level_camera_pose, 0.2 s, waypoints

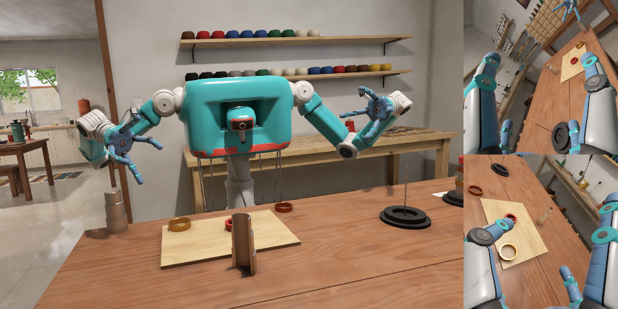R -237 115 712, 78 36 -52, -60 17 -78, 91, tips 0 -54 123, 95 0 110, 0 50 123, -95 0 110. L 399 62 872, -80 7 -60, -59 10 80, 126, tips 0 73 123, 73 0 123, 0 -73 123, -73 0 123. Base. Camera 319, -1 18 98, 100 7 0
R441529428578536448440517422091t500500500i500500500m500500500r500500500 L600515468420507440441510580126t500500500i500500500m500500500r500500500 B500500500

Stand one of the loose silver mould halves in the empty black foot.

R433531431567547443430513429075t500507500i502500499m500489500r498500499
